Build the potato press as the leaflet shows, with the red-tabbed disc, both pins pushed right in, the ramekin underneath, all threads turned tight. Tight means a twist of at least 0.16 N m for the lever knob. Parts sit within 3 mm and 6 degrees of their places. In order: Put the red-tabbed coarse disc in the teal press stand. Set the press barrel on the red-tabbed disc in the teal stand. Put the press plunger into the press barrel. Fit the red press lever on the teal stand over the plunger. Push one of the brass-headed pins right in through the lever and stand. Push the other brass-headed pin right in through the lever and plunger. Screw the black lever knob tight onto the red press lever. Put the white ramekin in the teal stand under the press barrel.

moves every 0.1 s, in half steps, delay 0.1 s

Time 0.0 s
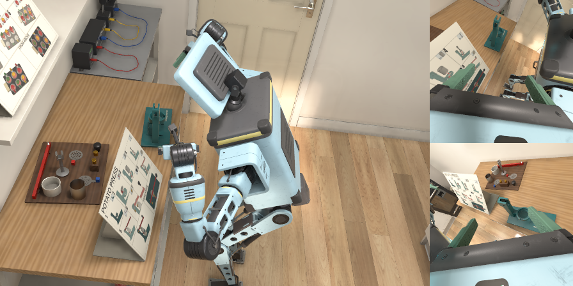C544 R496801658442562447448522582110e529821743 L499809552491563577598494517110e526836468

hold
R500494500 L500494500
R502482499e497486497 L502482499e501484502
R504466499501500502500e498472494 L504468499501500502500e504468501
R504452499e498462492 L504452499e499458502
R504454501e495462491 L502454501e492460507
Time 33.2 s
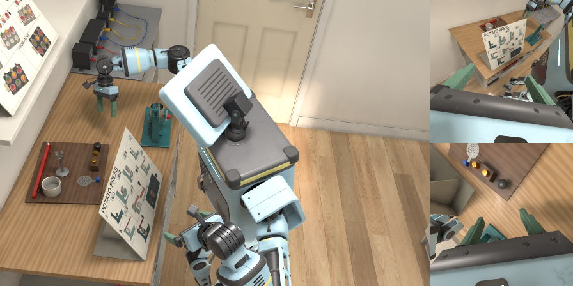C544 R417849633505594466425526561077e492793667 L509780447454563563578494563110e576807392

R427490425519522502500
R428488418518524504500
R432486412517524507500e427520446
R434484408515524508500
R441482409512522510500
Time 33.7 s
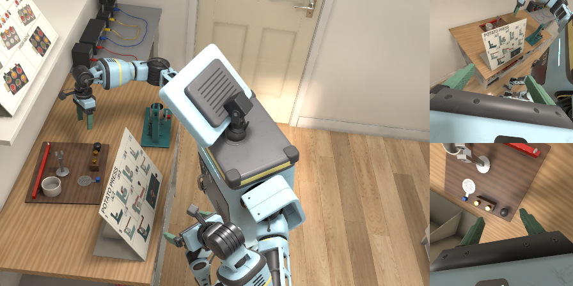C544 R398846612497598481440514579077e472802655 L509780447454563563578494563110e576807392

R448484408510522511500
R455484413506522512500
R460486415506520511500
R466496425504518512500
R470508434503514510500
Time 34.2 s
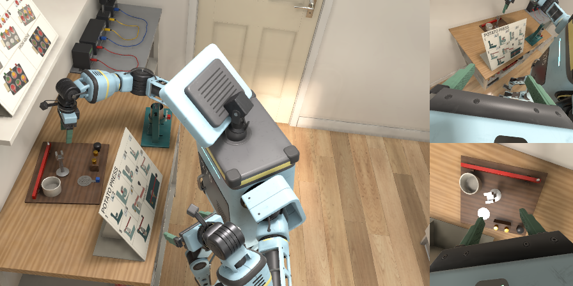C544 R385841588486598490456503590077e456804639 L509780447454563563578494563110e576807392

R480518452501510506500
R487524471500506504500
R494524488
R496520497
R497512499
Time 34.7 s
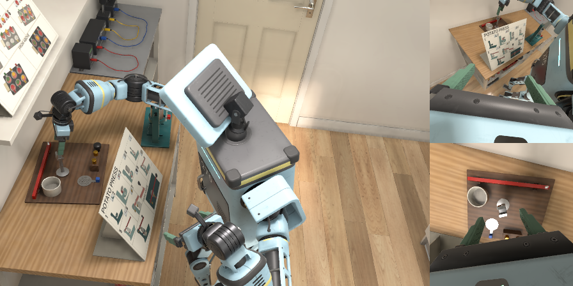C544 R381847579481598492463500593077e451806631 L509780447454563563578494563110e576807392

hold
hold
hold
R500508500500502500476
R500520500
R500532500
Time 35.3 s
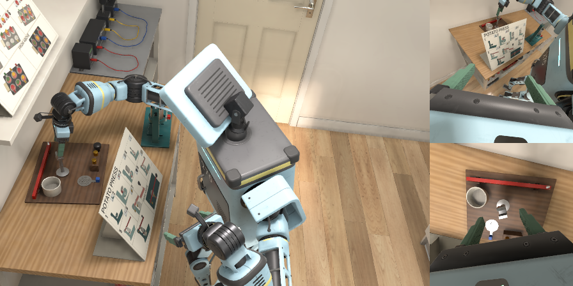C544 R381849579481598492463500593068e451807630 L509780447454563563578494563110e576807392

R498540501
R497542499
R496538497
R497526499
R498514501
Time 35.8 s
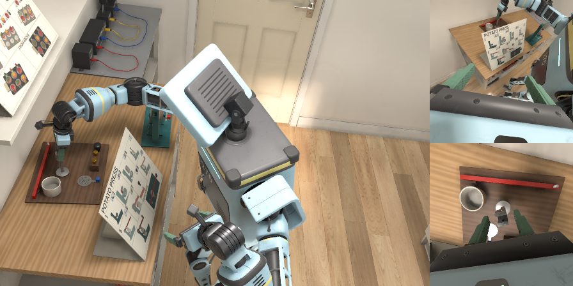C544 R380859579481598492463500593053e452811630 L509780447454563563578494563110e576807392

R500506500
hold
hold
hold
R500500500500500500460
R500500500500500500460
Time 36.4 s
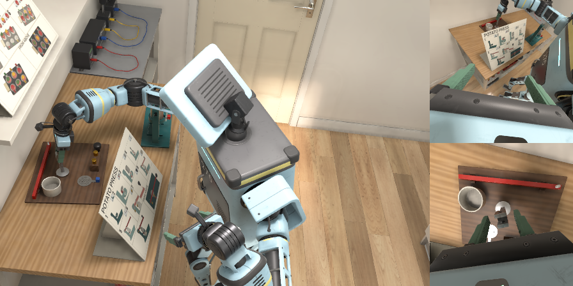C544 R380860579481598492463500593052e452811630 L509780447454563563578494563110e576807392

R500500500500500500460
R500500500500500500469
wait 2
R500498500
R500492500
R498482501
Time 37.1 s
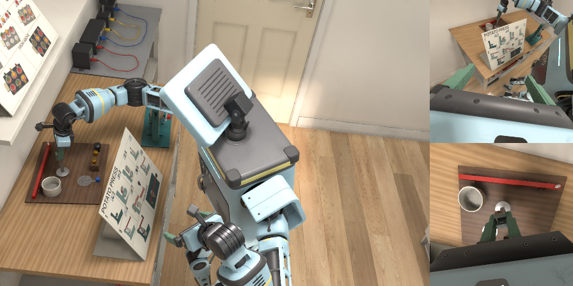C544 R380860579481598492463500593022e452811630 L509780447454563563578494563110e576807392

R500472500
R502462504
R503450510500502500500
R509444522500504500500
R516444535500504500500
